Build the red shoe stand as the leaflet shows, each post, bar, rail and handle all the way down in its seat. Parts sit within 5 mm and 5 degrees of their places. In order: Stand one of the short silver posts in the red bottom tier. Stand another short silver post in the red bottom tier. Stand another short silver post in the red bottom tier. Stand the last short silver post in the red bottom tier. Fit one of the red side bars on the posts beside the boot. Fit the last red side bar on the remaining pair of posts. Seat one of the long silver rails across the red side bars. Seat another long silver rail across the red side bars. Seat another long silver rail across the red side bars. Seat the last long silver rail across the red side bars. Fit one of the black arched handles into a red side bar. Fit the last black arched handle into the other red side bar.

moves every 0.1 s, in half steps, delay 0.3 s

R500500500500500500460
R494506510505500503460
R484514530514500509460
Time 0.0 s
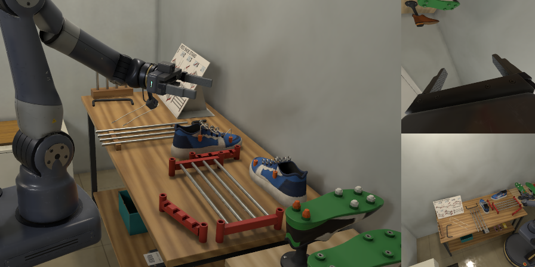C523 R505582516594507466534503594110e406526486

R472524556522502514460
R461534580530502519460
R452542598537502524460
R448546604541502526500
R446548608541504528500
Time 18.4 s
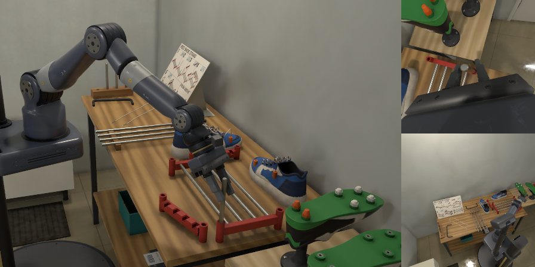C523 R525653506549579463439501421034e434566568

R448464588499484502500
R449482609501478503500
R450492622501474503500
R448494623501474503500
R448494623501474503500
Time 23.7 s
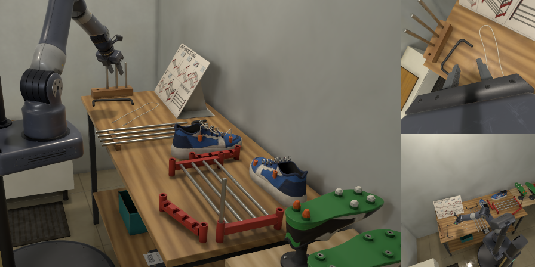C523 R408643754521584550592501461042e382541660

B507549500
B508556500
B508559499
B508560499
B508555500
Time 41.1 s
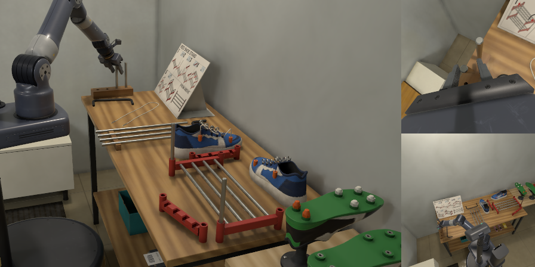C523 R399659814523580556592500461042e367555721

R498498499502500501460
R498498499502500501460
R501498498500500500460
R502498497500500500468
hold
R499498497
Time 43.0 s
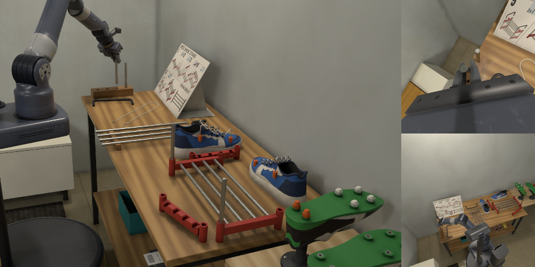C523 R400643811524579556591501460012e365546712

R537432394500518500500
R541434391500518500500
R544438391500518500500
R549444389500520500500
R552452389498520499500
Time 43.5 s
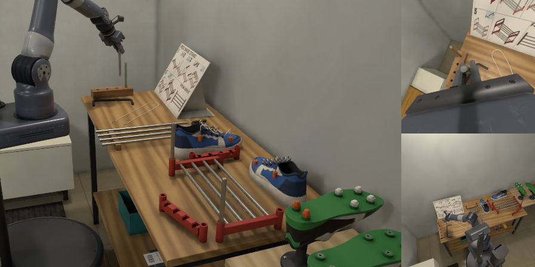C523 R409624784532579552584501446012e361532688

R556460389498520499500
R559466388500520500500
R565474387500522500500
R568482385500522500500
R572488387498522499500
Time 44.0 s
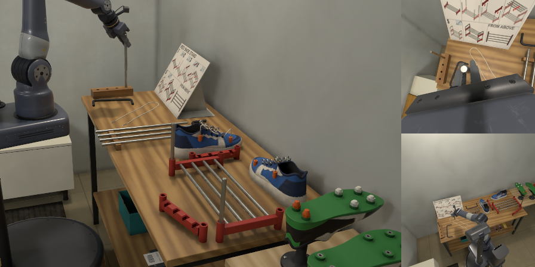C523 R423610755541579546574500433012e354526667

R572494387498522499500
R573498390498522499500
R576500387500522500500
R575500389500522500500
R575500389498522499500
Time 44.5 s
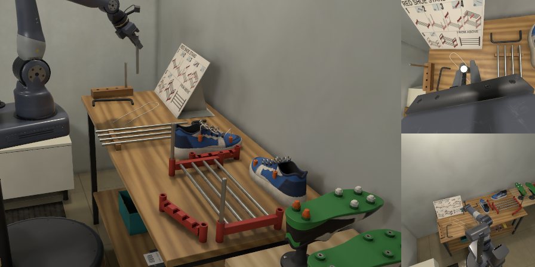C523 R441605725549579537560501420012e349525658

R573500390498522499500
R575502389500522500500
R575504389498522499500
R577508390498522499500
R579514394500522500500
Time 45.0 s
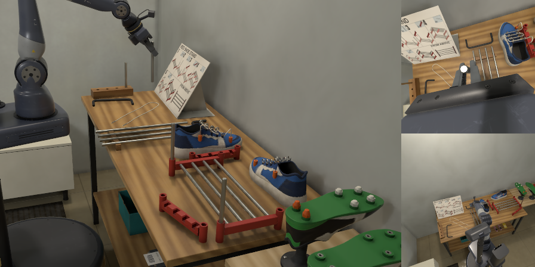C523 R461605695555579527543501410012e353526658

R580520397500520500500
R582528398498520499500
R582532400498522499500
R584538406498520499500
R584544409500520500500
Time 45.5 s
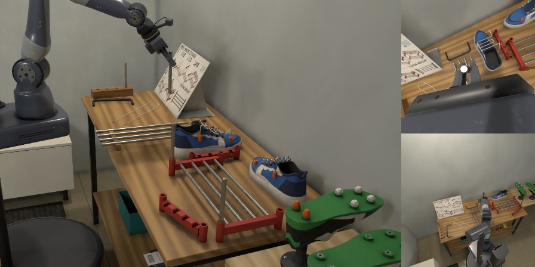C523 R481608667559579516525501403012e369528656

R585550411500520500500
R585554416498520499500
R585560419499520497500
R583560422499518497500
R578558426500516500500
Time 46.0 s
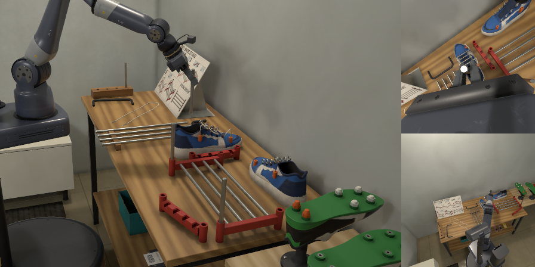C523 R504618642561579505506501400012e391537650

R570552435500514500500
R554540451499512497500
R537528466499510497500
R518512483
hold
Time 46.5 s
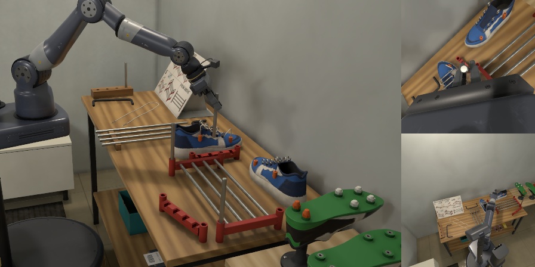C523 R525634622560579495491501400012e412556641

hold
hold
hold
hold
R498498503
hold
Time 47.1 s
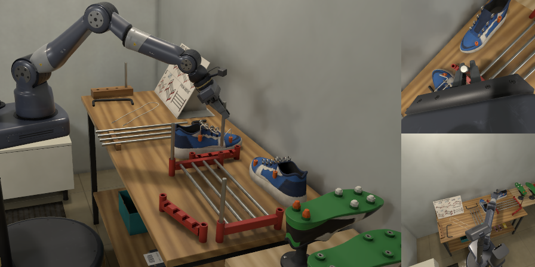C523 R530638617561579492486501401012e417562639

R496498502
hold
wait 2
R501512503499500502500
R501526503
R502530501
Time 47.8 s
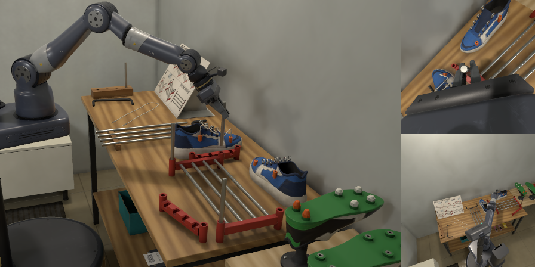C523 R530638617561579492486501401012e417561639

R500526500
R497520501
R497516501
hold
hold
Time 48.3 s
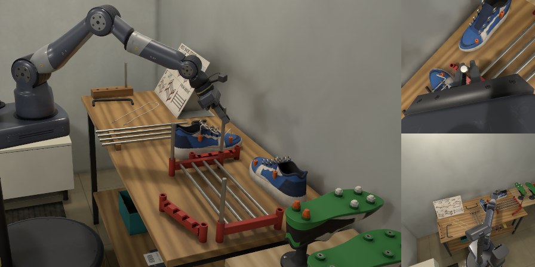C523 R531644618560579492486500401012e419564639

R497498501
hold
R497502501
R497514501
R497526501
R499532502
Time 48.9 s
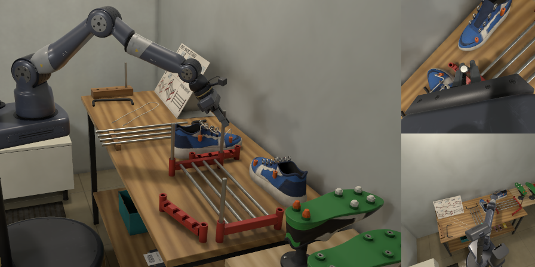C523 R531646618560579492486500401012e420565639

R500530500
R498518499
hold
hold
R497504501
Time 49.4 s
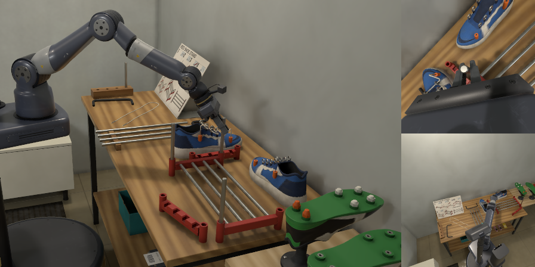C523 R531653618561579492486500401012e421568639

hold
R497502501499500502522
R497500501
hold
hold
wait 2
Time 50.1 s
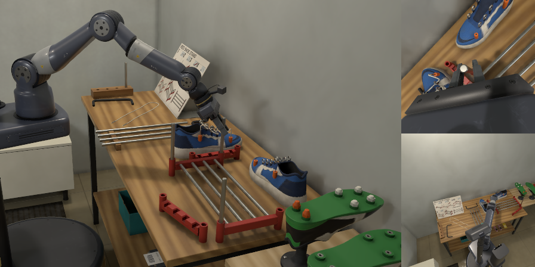C523 R531654618560579492486500401027e422568639

hold
hold
hold
hold
hold
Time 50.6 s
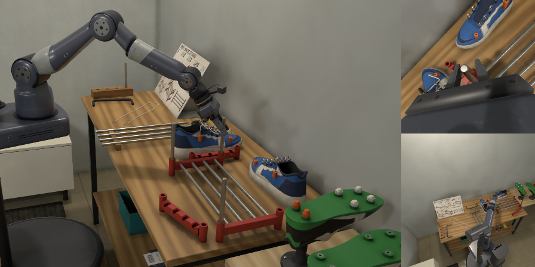C523 R531653618560579492486500401034e422568639

R485478502
R467458508500500500508
R449446522500496500500
R438450544500492500500
R432466576500486500500
R433486602499480502500
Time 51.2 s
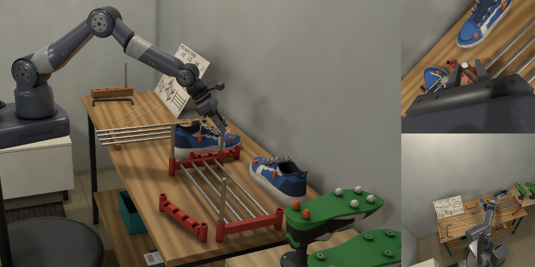C523 R528649618560579491486500401035e419563639

R433498613499478502500
R433500613499478502500
R433500613501478503500
R433500613501478503500
R433500613499476502500
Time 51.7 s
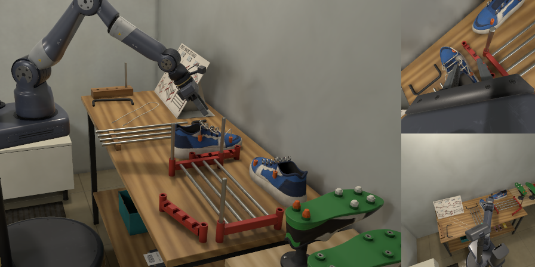C523 R510642640561579499500499400042e405547648

R433500613499476502500
R431500612501478503500
R432500611501478503500
R432500615501478503500
R433498613499478502500
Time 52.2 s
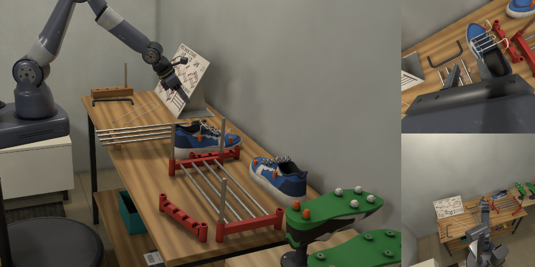C523 R492642670558580511521498402042e394539659

R433500613499476502500
R433498613501476503500
R434500612501478503500
R431500612501478503500
R431498612501478503500
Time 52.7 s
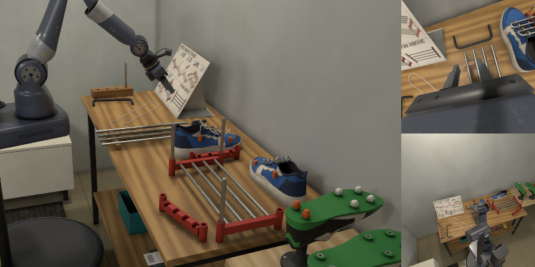C523 R473642701554582522541498409042e385535669

R431498612500478500500
R430500614500476500500
R431500612501476503500
R431500612501478503500
R432500611501478503500
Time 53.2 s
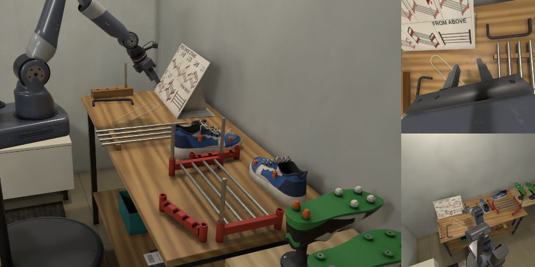C523 R455642732547582532559498419042e378534678

R431500612501478503500
R433498609501478503500
R432498611499476502500
R432498611499476502500
R430500610501478503500
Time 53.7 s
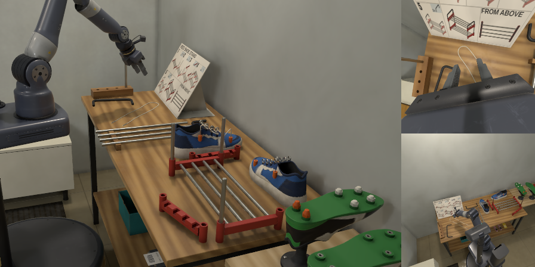C523 R435643762538583540574499433042e374536690

R431500608502478501500
R435498601502478501500
R442498591501480503500
R455498569499486502500
R468498548500490500500
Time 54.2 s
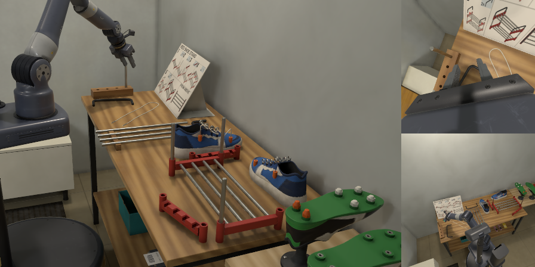C523 R416643793527584546587499450042e370543704

R485498521
R495498504502498501500
hold
hold
hold
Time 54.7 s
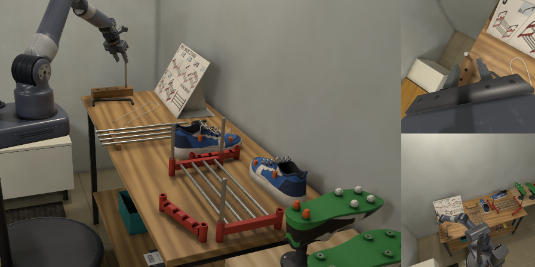C523 R405643810521585549592500461042e368549713

hold
R500498496
R501498494
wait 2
R500498496
hold
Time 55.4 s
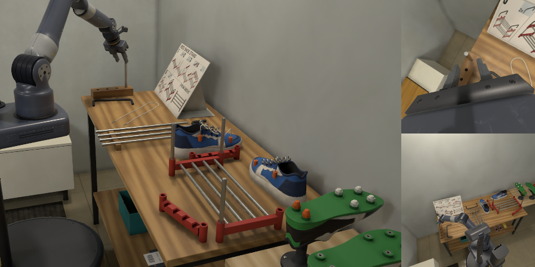C523 R405643810520585549592500461042e368548713

R503506502
R508524514
R510544525
R514558534
R514558534503500499500
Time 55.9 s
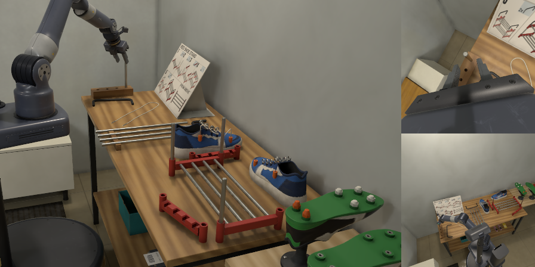C523 R406644810520585549592500461042e369549713

R512546526
R508528514
R502512504
hold
hold
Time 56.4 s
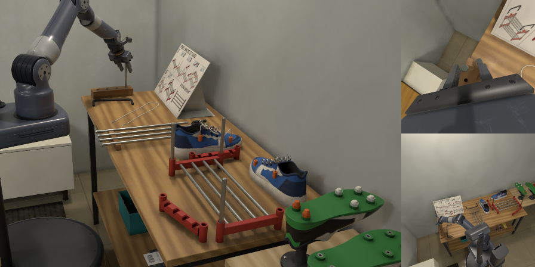C523 R409658819521584550592500461042e372560723

hold
hold
R498496499
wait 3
R499498497500500500460
R499498497500500500460
